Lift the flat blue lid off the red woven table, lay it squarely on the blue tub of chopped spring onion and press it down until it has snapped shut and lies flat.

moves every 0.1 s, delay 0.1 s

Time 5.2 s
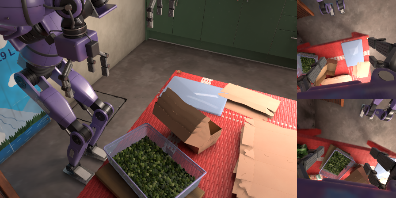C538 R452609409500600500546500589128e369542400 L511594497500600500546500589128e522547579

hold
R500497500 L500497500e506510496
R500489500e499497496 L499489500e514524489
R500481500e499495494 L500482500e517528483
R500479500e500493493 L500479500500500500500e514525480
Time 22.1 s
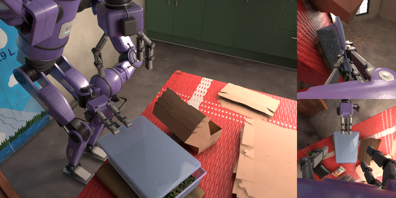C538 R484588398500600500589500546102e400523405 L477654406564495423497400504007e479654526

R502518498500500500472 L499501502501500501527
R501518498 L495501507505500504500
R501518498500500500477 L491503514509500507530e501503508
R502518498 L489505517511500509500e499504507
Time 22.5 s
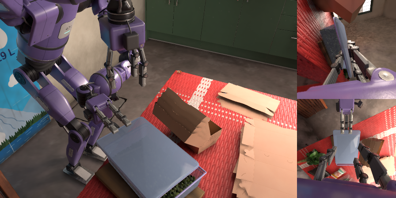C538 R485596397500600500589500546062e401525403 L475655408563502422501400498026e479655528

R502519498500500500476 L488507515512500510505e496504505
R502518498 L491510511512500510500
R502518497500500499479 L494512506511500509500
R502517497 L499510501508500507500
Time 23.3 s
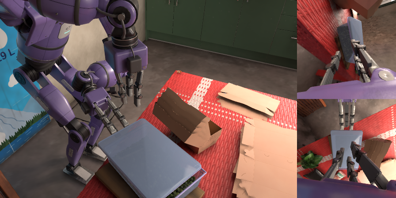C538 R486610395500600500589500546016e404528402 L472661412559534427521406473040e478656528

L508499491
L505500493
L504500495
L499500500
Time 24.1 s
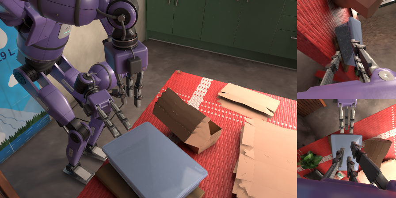C538 R486610395500600500589500546016e405528402 L475660409559534427521406474040e479655527

hold
R504510495
R509522489e511511496
R514534483e519518494
R517543478e524523494
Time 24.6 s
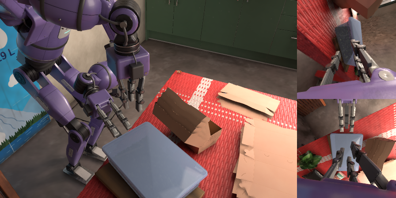C538 R488615393500600500589500546016e407531401 L474660409559534427521406474040e478655527

R519547477e527528494 L500500500
R519547477e525532494
R517545478e523533495
R515543481e521532497
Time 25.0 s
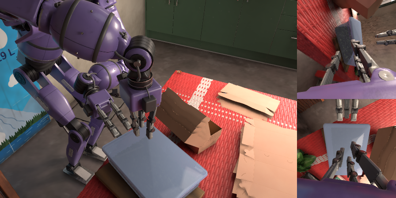C538 R496634383499600501589501546016e419542399 L475661409559534427521406474040e478655527

R510535487
R505526494
R502518498
R501515499
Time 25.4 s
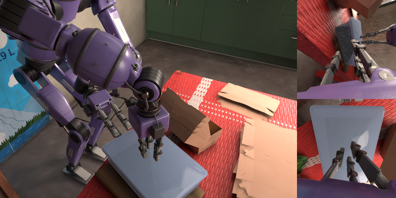C538 R500650378499600501589500546016e427553398 L475661409559534427521406474040e478655527

R500517499e501510498
R500519499e500511497
R500520499
hold
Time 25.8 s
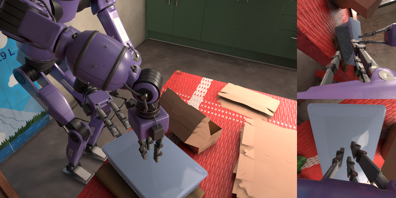C538 R500650378500600500589500546016e427555398 L474660410559534427521406474040e478655527

hold
R500513499 L499501502501500500509
R500505499500500500507 L495500506501500500530
R498491501 L490498512e499503505
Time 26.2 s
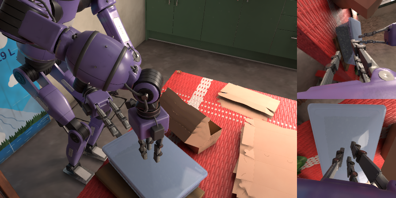C538 R500650378500600500589500546016e427555398 L473660411559534427521406473040e478655527

R496474504500500500535 L485496518500500500540e498504507
R491460512 L483494521499499500539e496505509
R485456519500500500540 L483495520500499500530
R483456521500500500540 L487496515500500500500
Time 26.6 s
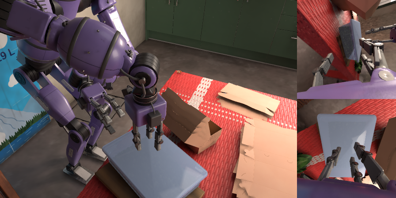C538 R497638381500600500589500546048e421549397 L467658419560534427521406474096e477657530

R482456521500500501540 L491498510
R482456522500500501536
R482457522501500501539 L499500501
R485466517 L500500500
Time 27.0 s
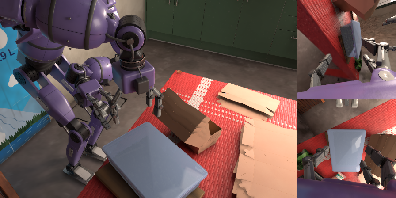C538 R490619391501600499589500546116e408541396 L464658422559534427521406474100e476659533

R490476511
R495488506
hold
hold
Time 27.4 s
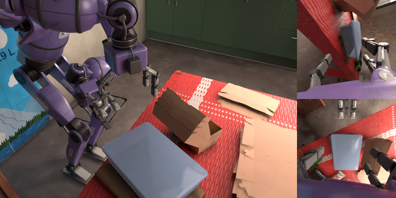C538 R486610395500600500589500546128e402538396 L464658422559534427521406474100e476659533

R500500500500500500500
R500500500
hold
hold
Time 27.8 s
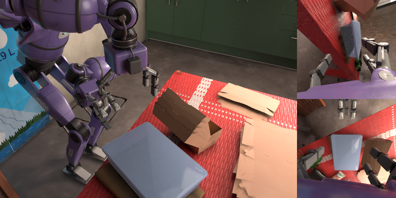C538 R486610395500600500589500546128e402538396 L464658422559534427521406474100e476659533

hold
hold
hold
hold
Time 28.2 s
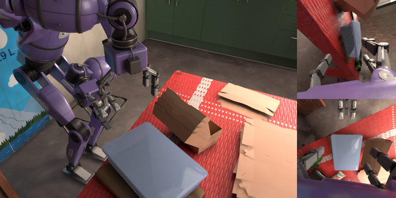C538 R486610395500600500589500546128e402538396 L464658422559534427521406474100e476659533

hold
hold
hold
hold
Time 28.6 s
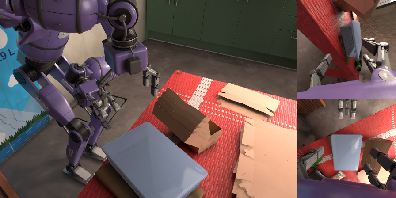C538 R486610395500600500589500546128e402538396 L464658422559534427521406474100e476659533

done
